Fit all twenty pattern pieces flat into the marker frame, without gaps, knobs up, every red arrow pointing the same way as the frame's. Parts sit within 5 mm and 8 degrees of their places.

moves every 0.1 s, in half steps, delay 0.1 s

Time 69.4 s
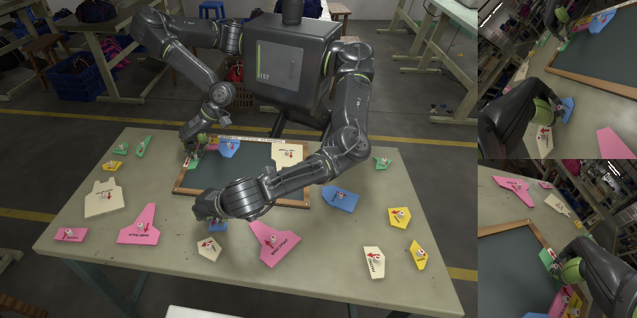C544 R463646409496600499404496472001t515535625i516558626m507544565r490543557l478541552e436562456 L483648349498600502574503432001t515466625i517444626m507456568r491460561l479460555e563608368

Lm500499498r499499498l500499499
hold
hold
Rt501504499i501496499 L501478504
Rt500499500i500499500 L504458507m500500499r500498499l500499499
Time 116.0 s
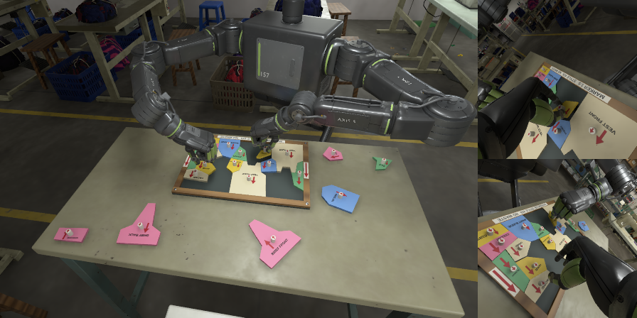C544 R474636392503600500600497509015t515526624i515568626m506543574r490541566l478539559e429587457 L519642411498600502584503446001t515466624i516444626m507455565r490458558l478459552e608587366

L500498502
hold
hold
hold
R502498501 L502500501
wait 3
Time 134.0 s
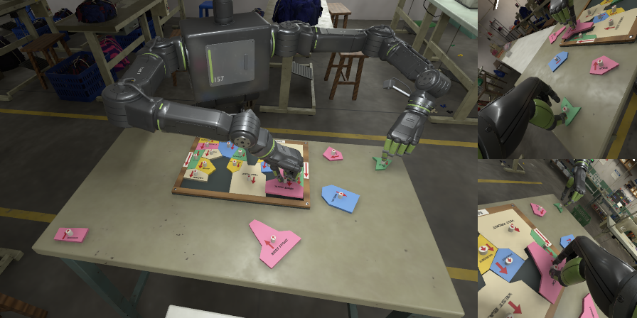C544 R532641378505600501599495509002t516533624i516556626m506545564r490542557l479541552e432585387 L611643399498600498567503574015t515474625i515432626m506456574r490460566l478461559e621591490

R498506500 L498524500i500507500
R498506500500498500500 L498520500t500495500i501507500
R499508502 L496512501t500495500i501507500
R499510502 L496504501t500495500i501507500
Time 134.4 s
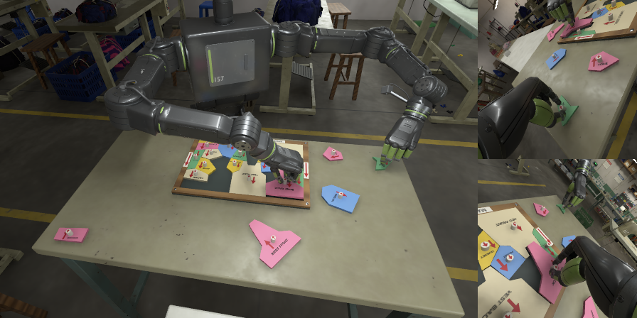C544 R532643378505600501599495514002t516533624i516556626m506545564r490542557l479541552e432587387 L611648399498600498567503574005t515468625i516440626m506456575r490460566l478461559e621592490

R498510500 L498500500t500498499i500504499
R498508500 Lt500494498i501507497m500500498r500499499l501499499
R498504500 Lt500492497i501508496m501500497r500500497l501500497
R498502500t500508498 Lt500490497i501509497
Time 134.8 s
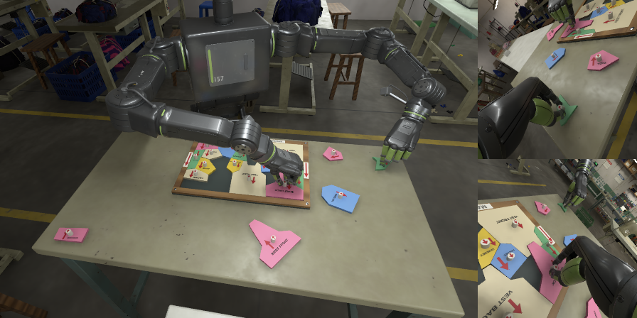C544 R532645378505600501599495514002t516533624i516556626m506545564r490542557l479541552e433588387 L610648399498600498567503574002t515466625i516443626m506456574r490460566l479461559e621592490

Lm500500497r500500497l501500497
Lt501492498m500500497r500500497l501500497
Lm500500497
Lm500500497r500500497l500499498
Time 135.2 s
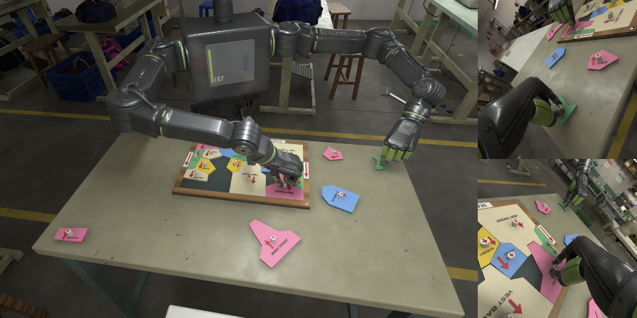C544 R532646378505600501599495514002t515533624i516556626m506545564r490542557l479541552e433588387 L610648399498600498567503574001t515465624i516443626m506456570r490460562l479461555e621592490

Rt500506498i501494498 L499494502
Rt500502499i500498499 L496478501m500500497r500499498l500499499
Rt500499500i500501500 L490460500500498500500
R498496500498500500500t500497500i500503500 L464446497500496500500m500500497r500499499l500499499
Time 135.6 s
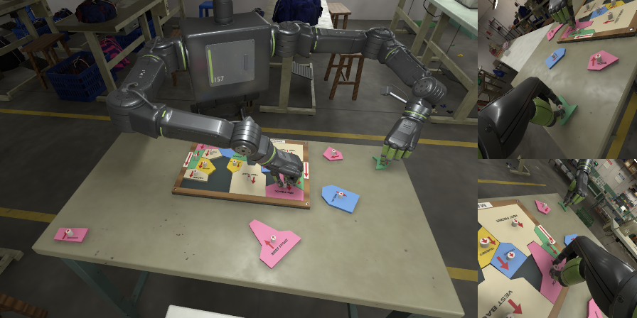C544 R532646378505600501599495514002t515533624i516556626m506545565r490542557l479541552e433588387 L610647399498600498567503574001t515466624i516444626m506456567r490460559l479460553e621592490

R498494500t500495500i499505500 L433442494500492500500
R498480500t500490500i499513499m500500502r500499504l500499503 L403460489500490500500
R495464495t500494500i499510499m500499507 L383482486502488500500r499499499e500490484
R488464470500506502500t500499500r500499503 L374494484502486500500e498490467
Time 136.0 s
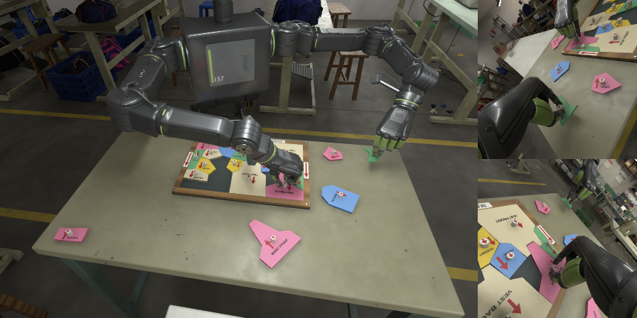C544 R532644378505600501599495514011t515527624i515562626m506545565r490542558l479541553e433587387 L597637397498600498563503578001t515466624i516444626m506456564r490459558l479459552e621590490

R480474443500512502500i500501500m500501504r500500502l500500502 L370496483500484500500e495492456
R471488417500518500500m500500502r500500502 L370500483500484502500e492494444
R466494395500522500500i500499500m500500502l500500502 L372498484500486502500
R461504386500524502500r500500502 L372498484500486500500
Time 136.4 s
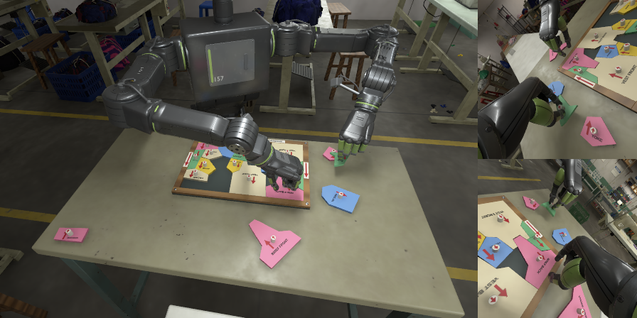C544 R529639366504600500600496506015t515526624i515568625m506544571r490541562l478540556e432585387 L570636393499600498554502584001t515466624i516444626m506456564r490458558l478459552e620588481

R462510388499524502500m500500502r500500502l500500502 L372498484500484500500
R466510403498520500500r500500502 L372498484500484500500
R473510424498516500500r500500502 L377500485500484500500
R482506451499512502500l500499501 L390506488500486500500e443502405
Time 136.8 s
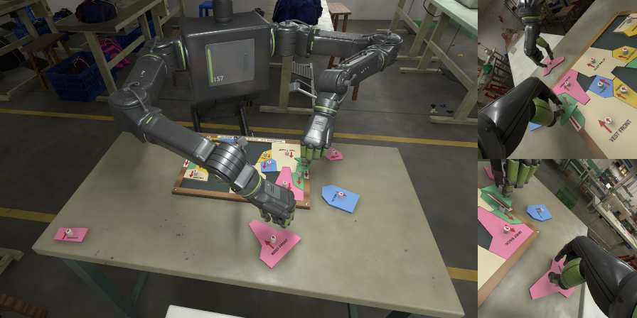C544 R522641342503600500599497489015t515526624i515568625m507544574r490541564l478540558e436588387 L543636389499600498545502589001t515466624i516444626m506456564r490458558l478459552e614587461

R490502476r500499501 L411514489500490500500e448502422
R496498493498502500500l501499501 L443522494500492500500
L471526499
L490516500
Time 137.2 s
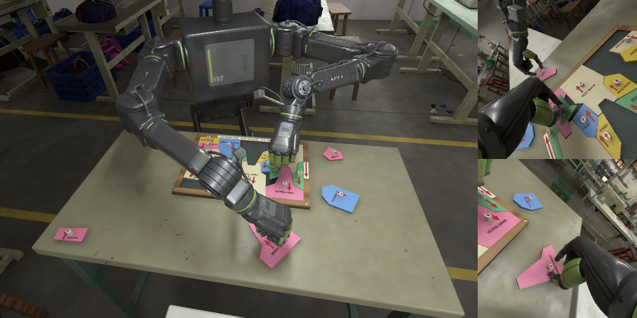C544 R519642334502600500599498484015t515526624i515568625m507544574r490540566l478539559e439589387 L523639387499600498537502593001t515466624i516444626m506456564r490458558l478459552e603588444

L496506501
L500500502498500500500
hold
hold
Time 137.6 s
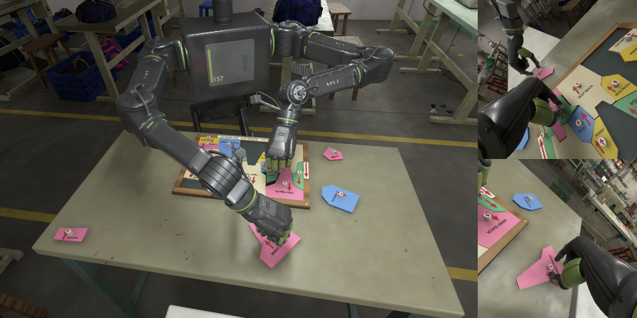C544 R519642334502600500599498483015t515526624i515568625m507544574r490540566l479539559e439589387 L522642387499600498537503593001t515466624i516444626m506456564r490458558l478459552e602590443

hold
hold
hold
R500498502
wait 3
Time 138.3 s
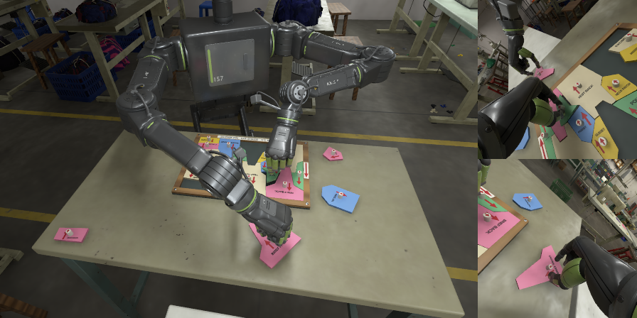C544 R520642334502600499599498483015t515526624i515568625m507544574r490540566l479539559e439589387 L522642387499600497537503593001t515466624i516444626m506456564r490458558l478459552e602590444

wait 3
R503508503t500505500i500496500 L498500499500502500500
R505518505 L495502495498502500500
R503524503t500505500i500496500 L495504497498502500500
R500520502t500504500i500495500 L498506499
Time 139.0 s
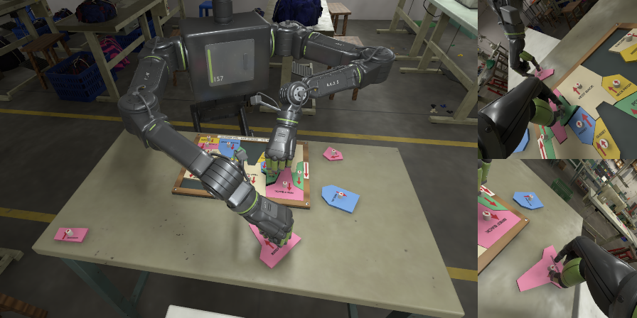C544 R520645335502600499599498483009t515530624i515565625m507544574r490540566l479539559e440590387 L522643386499600497538504593001t515466624i516444626m506456564r490458558l478459552e602590443

R500512502t500504500 L500508500
Rt500504500i500495500 L499510502
Rt500505500i501495500 L499510502
R499498502t500505500i501495500 L499508502
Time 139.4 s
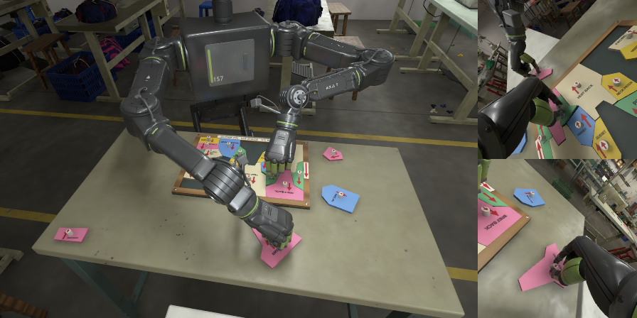C544 R521647334502600499599498483002t515534625i516560626m507544574r490540566l479539559e441592387 L522645385498600497538504592001t515466624i516444626m506456564r490458558l478459552e602592443

Rt500502499i500498499 L499504502
Rt501506498i501494498m500500498r500500498l500500499 L500502502
Rt501507497i501493497m500500497r500500497l500500497
Rt501508498i501492498
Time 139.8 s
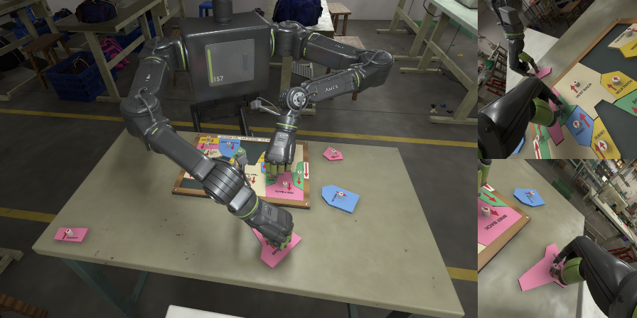C544 R521647334502600499599498483001t515536624i516559626m507544573r490540565l479539559e440592387 L522646386498600497538504592001t515466624i516444626m506456564r490458558l478459552e602593443

Rm500500497r500500497l501500497 L499498502
Rm500500497r500500497l501501498
Rm500500497l501501498
Rm500500497r500500497l500500498
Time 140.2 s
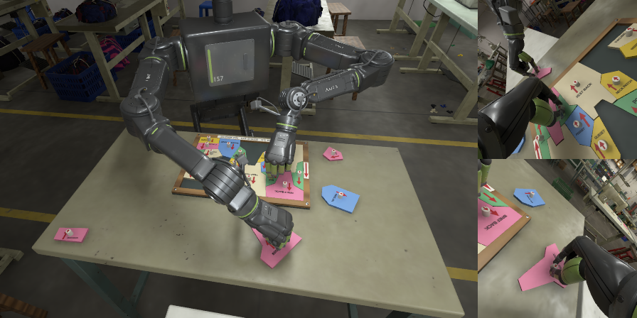C544 R521647334502600499599498483000t515536625i516558626m507544569r490540561l479540555e440592387 L522646386498600497538504592001t515466624i516444626m506456564r490458558l478459552e602593443

Lt501496499i501504499
Rm500500497r500501498l500501498 Lt501500500i500501500
L499498502502500500500t500502500i500498500
Lt500504500i500496500
R499488504m500500499r499501499 L500488502t500510500i499488499m500500502r500500502l500500502
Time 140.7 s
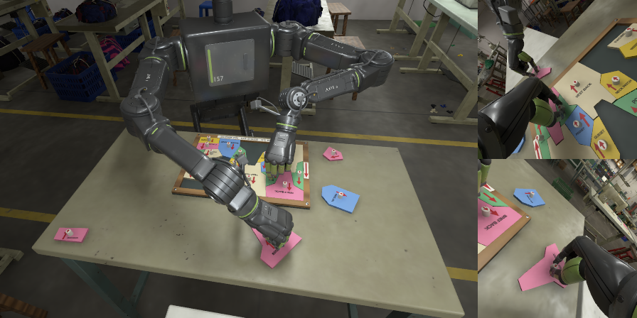C544 R521647334502600499599498483001t515536625i516558626m507544565r491541558l479541553e440592387 L522646386499600497538503592004t515468625i516442626m506456564r490458558l478459552e602593443

R499472504 L500470502500502500500t500508500r500502503l500500503
R498454515500490500500 L515462509500510500500t500504500i499493500m500501507r500501506l500501503
R497442536500474500500 L541468523500526500500t500499500i500499500l500500503
R496452557500460500500 L564478534500542500500m500499504r500500504l500500502
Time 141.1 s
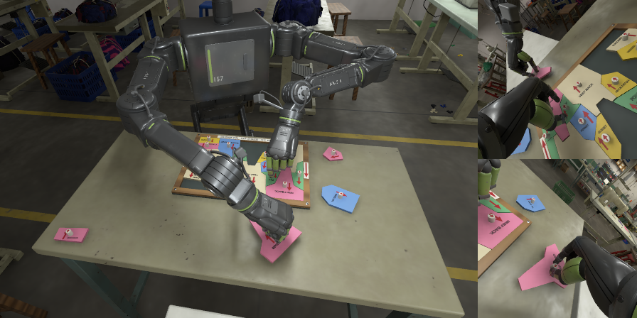C544 R520641337502600500599498489001t515536625i516558626m507544565r490542558l479541552e439590387 L524641387499600498544503590016t515475625i515431626m507457569r490460562l478460555e603590445

R494474567498450500500 L578488540500550500500m500500502
R494490574499444502500e495504497 L587494542500554502500m500500502r500500502l500500501e549484589
R494496574500444502500 L589498542500556502500m500500502e539492581
R494498574500444502500 L587498542498558500500m500500502e528516571
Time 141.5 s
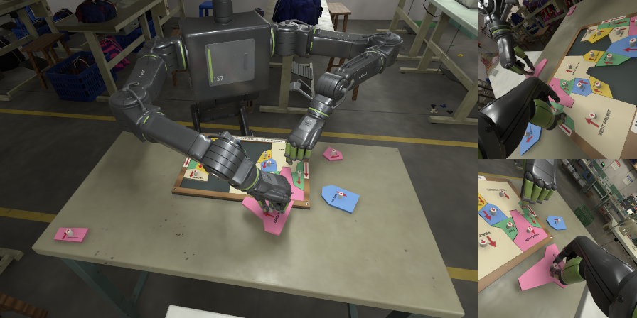C544 R519636351501600499596499526001t515536625i516558626m507544565r490542558l479541552e436588387 L542639395498600498573502568014t515474625i515432626m507457572r490460565l478459557e614587462

R493500578500440502500 L592502547500562500500l501500501e519534559
R493500586500434502500 L599508552500568500500
R492496593500430500500 L599510552500566502500l501501501
R491498595498428500500 L585512545500558502500
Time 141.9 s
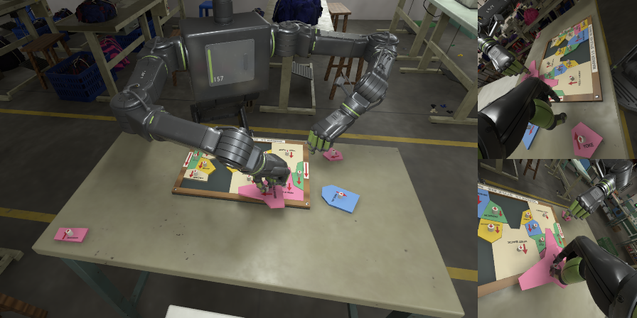C544 R518636368501600499575500567001t515536625i516558626m507544565r490542558l479541552e436589387 L562640405498600498596503527014t515474625i515432626m507457574r490460566l478459558e619592477

R491498595498428500500 L562510532502542500500
R492500593500430502500 L533506519501524498500l500501501
R492500593500430502500 L515502509501512498500
R490500593498430500500
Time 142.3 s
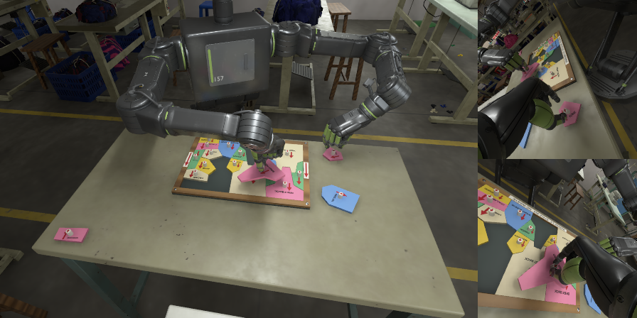C544 R516636388502600498530502595001t515536625i516558626m507544565r490542558l479541552e439590387 L574642411497600499600503501014t515474625i515432626m507457574r490460566l479461559e620593480

R490498593498430500500
R493498595500430500500
R493504586500436500500 L499498502
R494512574500444500500
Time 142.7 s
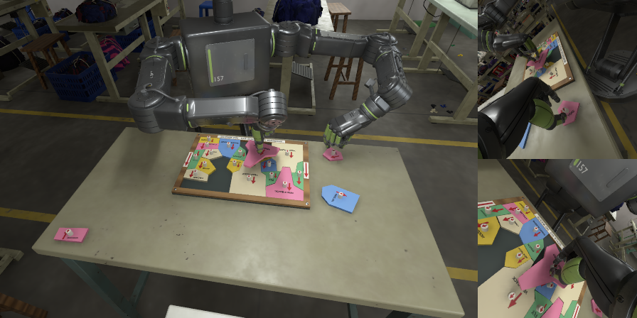C544 R514636408504600498478503598001t515536625i516558626m507544565r490542558l479541552e446590388 L575642411497600500600503500014t515474625i515432626m507457574r490460566l478461559e620593480

R495518553500460500500
R495522530500478500500
R495520514500490500500
R497510505
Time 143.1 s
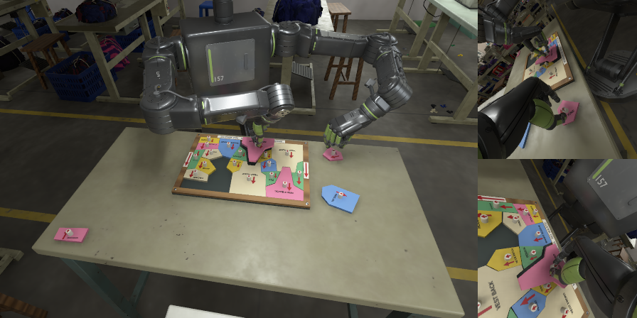C544 R513641418504600498454504589001t515536625i516558626m507544565r490542558l479541552e452592389 L575643412497600500600503500014t515474625i515432626m507457574r490460566l478461559e620593480

R499502502
hold
hold
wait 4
R497496503502498500500 L496510501t500494500i500506500
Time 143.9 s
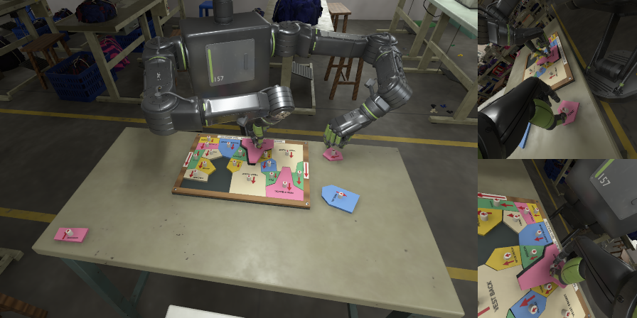C544 R513642418504600498453503588001t515536625i516558626m507544565r490542558l479541552e453592389 L575642411497600500600503500014t515474625i515432626m507457574r490460566l478461559e620593480

R495498503504496499500 L496520499
R497500503504496499500 L498524499t500494500i500506500
R499502502 L498522499t500495500i501506500
R499506502 L498512500t500495500i501506500
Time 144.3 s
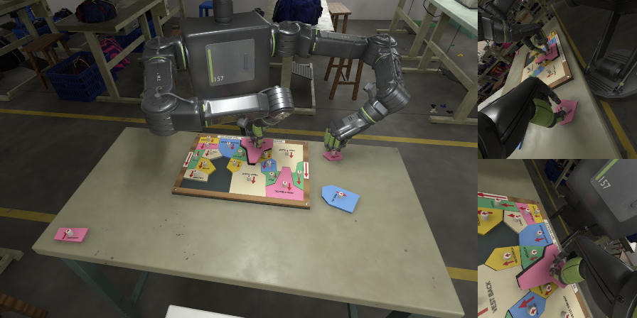C544 R513642418504600501451502587001t515536625i516558626m507544565r490542558l479541552e452593389 L574646411497600500600503500006t515468625i515438626m507457574r490460566l478461559e620594479

R496510501 L499504502t500495500i501506500
R493506504 Lt500498499i500503499
R489500505 Lt500494498i501507498m500500499r500500499l501500499
R491500504500500502500 Lt500492497i501508497m500500497r500500497l501500497
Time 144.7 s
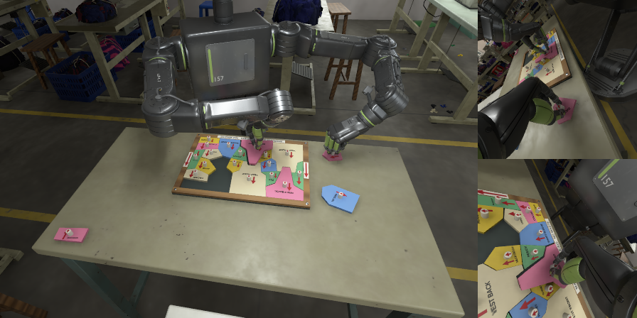C544 R512644419504600501451501587001t515536625i516558626m507544565r490542558l479541552e452594389 L574648411497600500600503500001t515465625i516441626m507457574r490460566l478461559e619595479

R496502501503500503500 Lt500491497i501509497
R500506500503500505500 L498498500m500500497r500500497l501500497
R500506500504498507500 Lt501492498m500500497r500500497l501500498
R500504502503498505500 Lm500500497l500500498
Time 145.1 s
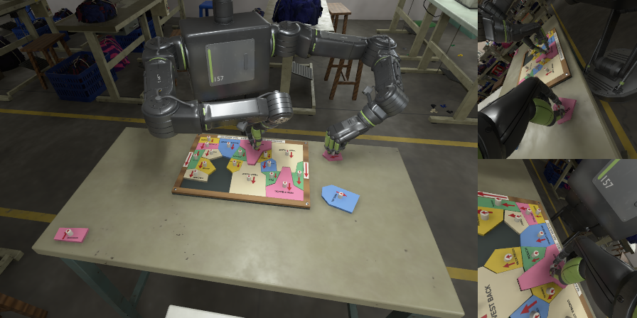C544 R511645419502600502451499587001t515536625i516558626m507544565r490542558l479541552e452595389 L574648411497600500600503500000t515464624i516442626m507457571r490460563l479461556e619595479

R499504502503500503500 Lm500500497r500500497l500500498
R498502500
Lm500500497r500499498l500499498
hold
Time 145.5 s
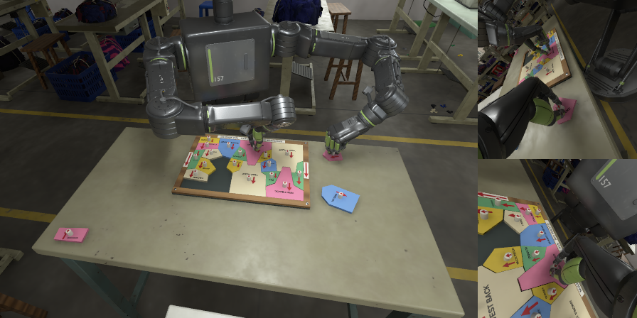C544 R512646419499600505451495587001t515536625i516558626m507544565r490542558l479541552e454596390 L574648411497600500600503500000t515465625i516442626m507456568r490460560l479461554e619595479

hold
Lm500499498r500499499l500499499
hold
hold
Lr500499499
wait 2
R496500501t500504499i500496499 L496480501
R496500501498500499500t501500500i500499500 L492460502500498500500
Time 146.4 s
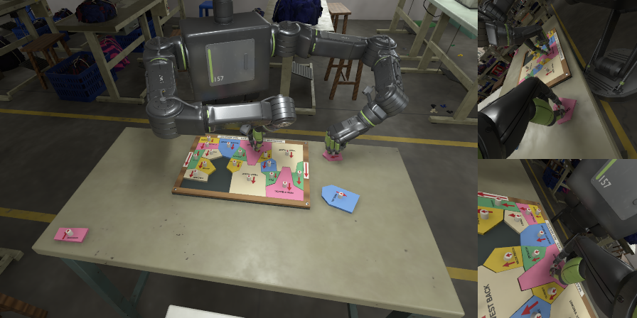C544 R512646419499600504451495587001t515536625i516558626m507544565r490542558l479541552e454596390 L574648411497600500600503500001t515465625i516442626m507455564r490458557l478459552e619595479

Rt500498500i500502500 L477444499500492500500
R498496500t500496500i499504500 L456442498500486500500
R496480499t500490499i499510499m500500502r500500502l500500502 L437460497500478500500e501480498
R491462496500504500500m500501504r500499504l500500503 L423482496500472500500e498488492
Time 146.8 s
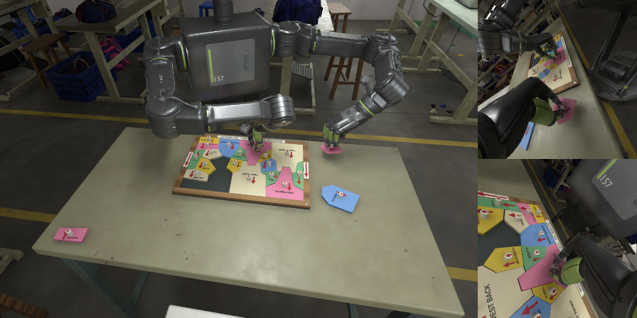C544 R512646419499600503451497587004t515534625i516560626m507544565r490542558l479541552e454596389 L570638411497600500600503506001t515465625i516442626m507455564r490458557l478459552e620593479

R467462481500518500500t500495500i500505500m500500504l500499503 L417494496500470500500e497498486
R438472464500534498500m499500504r500500504l500500503 L417498496500470500500e495498481
R408488446500548500500i500499500r500501503l500500502 L419498495500470500500e494496477
R387492433500560500500m500500502r500500502l500500502 L417496496500470500500
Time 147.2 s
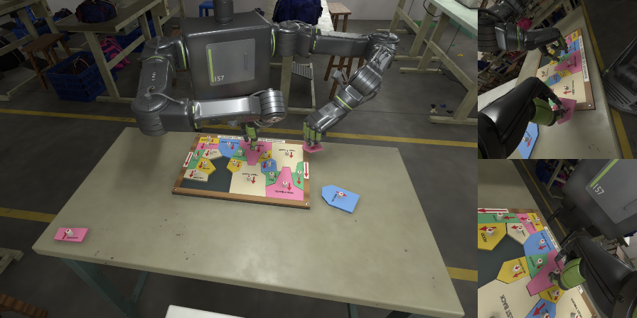C544 R505639414500600503463497593016t515526624i515569626m507544569r490541562l478540556e443592388 L553637409498600499596502527001t515465625i516442626m507455564r490458557l478459552e619591476

R379496427500564500500m500500502r500500502 L417498496500470500500
R377498427500566500500m500500502 L417498496500468500500
R379498429500566500500m500500502l500499501 L419498497500468500500
R377498427500566502500m500500502r500499501 L419498497500470502500
